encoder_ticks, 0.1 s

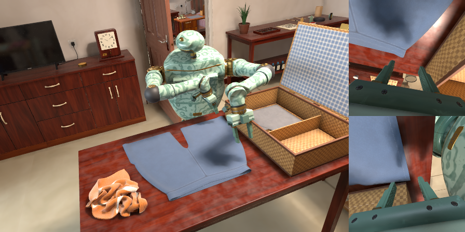R joints 111 5 -91 124 113 -80 33, 302 91 857, -12 32 -94, -94 -34 0, 55. L joints 120 23 -97 73 115 -102 102, 693 163 920, 31 13 -94, -35 94 1, 60. Torso joints 169. Base. Camera 1577 -103 1596, -86 -3 -51, 2 99 -10
3310,2107,1013,3459,3329,1133,2418,55,3410,2308,939,2877,3353,887,3212,60,169,0,0,2048

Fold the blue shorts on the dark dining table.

3303,2102,1008,3456,3317,1136,2419,55,3368,2265,939,2816,3284,935,3185,60,169,0,0,2048
